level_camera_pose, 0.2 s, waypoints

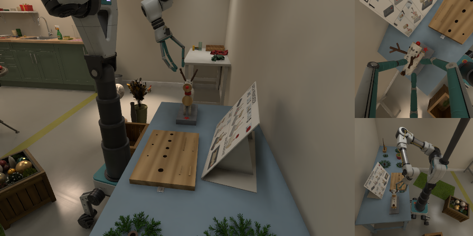R 4 236 1005, 43 90 -4, -90 43 10, 40, tips 0 -26 199, 23 13 200, -23 13 199. Base. Camera 511, 0 46 89, 100 -1 0
R501559501543590496410543510040t500500500i500500500m500500500 B500500500

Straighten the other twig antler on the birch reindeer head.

R498548501542590496410543511040t500500501m499501500
